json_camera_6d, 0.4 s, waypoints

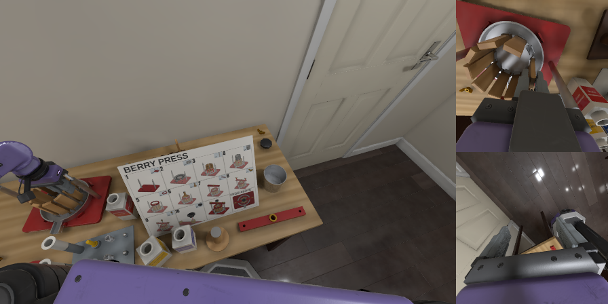R 706 4 451, 0 58 81, -15 80 -58, 94. L -574 133 652, 1 59 81, 99 -11 7, 17. Base. Head 6 54. Camera 722, 0 -58 -81
{"right": {"position": [0.706, 0.004, 0.451], "rotation": [0.988, 0.128, -0.087, -0.154, 0.802, -0.577], "gripper": 0.094}, "left": {"position": [-0.574, 0.133, 0.652], "rotation": [-0.132, -0.803, 0.582, 0.991, -0.111, 0.072], "gripper": 0.017}, "base": [0.000, 0.000, 0.000], "head": [0.098, 0.948]}

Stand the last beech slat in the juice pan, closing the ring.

{"right": {"position": [0.706, 0.004, 0.451], "rotation": [0.988, 0.127, -0.087, -0.154, 0.800, -0.580], "gripper": 0.094}, "left": {"position": [-0.574, 0.123, 0.639], "rotation": [-0.132, -0.803, 0.581, 0.991, -0.111, 0.071], "gripper": 0.023}, "base": [0.000, 0.000, -0.001], "head": [0.093, 0.944]}
